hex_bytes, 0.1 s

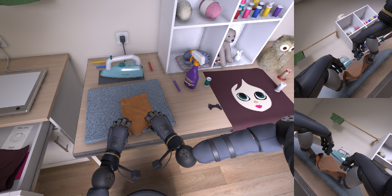R 11 568 328, -37 72 58, -38 -69 61, 23, tips 15 28 124, 21 66 125, 4 67 125, -13 65 122, -28 67 109. L -83 564 301, 15 65 74, -13 76 -64, 26, tips 15 -27 124, 21 -69 125, 4 -68 125, -13 -67 121, -27 -70 109. Base. Head 0 50. Camera 1367, 0 76 64, 100 0 0

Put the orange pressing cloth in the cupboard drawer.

7FC7EF8038377F3801D2F8018107FD8007EB7FD8007E97FD8008008008008008008038148017D3800808CAA8007EB80180080080080081380180080E800800811800800800800800800
